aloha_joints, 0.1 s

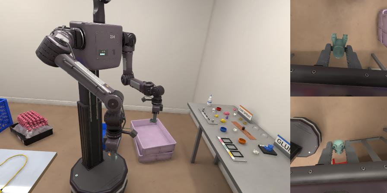R joints 87 35 -125 75 -53 6 -85, 531 -259 141, 0 0 -100, 61 -79 0, 26. L joints -1 2 -14 98 14 -97 36, 441 162 131, 0 0 -100, -59 81 0, 32. Torso joints 919. Base. Camera 981 -621 690, -58 72 -38, 75 66 8
[-0.021, 0.035, -0.242, 1.719, 0.242, -1.689, 0.636, 0.29, 1.511, 0.610, -2.177, 1.309, -0.930, 0.105, -1.479, 0.24, 0.919, 0.000, 0.000, 0.000]

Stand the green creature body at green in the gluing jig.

[-0.025, 0.038, -0.246, 1.724, 0.244, -1.690, 0.639, 0.22, 1.513, 0.616, -2.177, 1.317, -0.929, 0.101, -1.478, 0.17, 0.919, 0.028, 0.022, -0.003]
